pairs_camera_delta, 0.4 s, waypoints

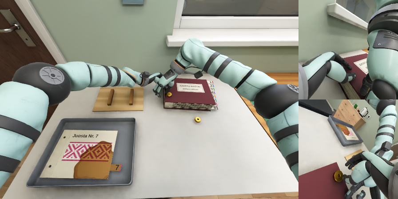R 67 -28 529, -1 65 76, -93 28 -25, 25, tips 8 25 103, 18 63 105, 3 63 105. L 93 -69 573, 81 56 19, -36 72 -60, 4, tips 15 -28 104, 14 -52 105, 6 -37 61. Base. Head -2 31. Camera 455, 1 -65 -76

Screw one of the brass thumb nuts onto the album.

R: position x=+22 y=+5 z=-1 rotation rx=+0.1 ry=-0.7 rz=-0.9 grip=+17 thumb thumb_x=+4 thumb_y=-17 thumb_z=+2 index index_x=+0 index_y=+0 index_z=+0 middle middle_x=+0 middle_y=-1 middle_z=+0 | L: position x=+1 y=+4 z=+4 rotation rx=-0.2 ry=-0.3 rz=+0.5 grip=+1 thumb thumb_x=-2 thumb_y=+1 thumb_z=+0 index index_x=-1 index_y=+0 index_z=+0 middle middle_x=+0 middle_y=+0 middle_z=+0 | base forward=+0 left=+0 turn_left=+0.0
